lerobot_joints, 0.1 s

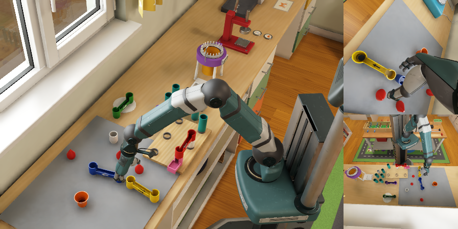R joints 9 34 101 32 -52, 564 -100 120, -27 -44 -86, 70 52 -48, 74, tips 15 2 124, 21 91 125, 4 91 125. Torso joints 582. Base. Camera 586 1062 1573, -11 -71 -70, -99 10 5
{"j1.pos": 9.4, "j2.pos": 34.4, "j3.pos": 101.4, "j4.pos": 32.1, "j5.pos": -51.9, "grip.pos": 78, "thumb_x.pos": 15.0, "thumb_y.pos": 1.9, "thumb_z.pos": 124.3, "index_x.pos": 21.3, "index_y.pos": 91.2, "index_z.pos": 125.5, "middle_x.pos": 4.0, "middle_y.pos": 91.4, "middle_z.pos": 125.3, "t1.pos": 582.0, "forward.pos": 0.0, "left.pos": 0.0, "turn_left.pos": 0.0}

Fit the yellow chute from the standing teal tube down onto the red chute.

{"j1.pos": 9.3, "j2.pos": 37.9, "j3.pos": 101.6, "j4.pos": 28.2, "j5.pos": -51.9, "grip.pos": 70, "thumb_x.pos": 14.9, "thumb_y.pos": 6.8, "thumb_z.pos": 124.3, "index_x.pos": 21.4, "index_y.pos": 86.7, "index_z.pos": 125.5, "middle_x.pos": 4.0, "middle_y.pos": 86.5, "middle_z.pos": 125.3, "t1.pos": 581.9, "forward.pos": 0.0, "left.pos": 0.0, "turn_left.pos": 0.0}
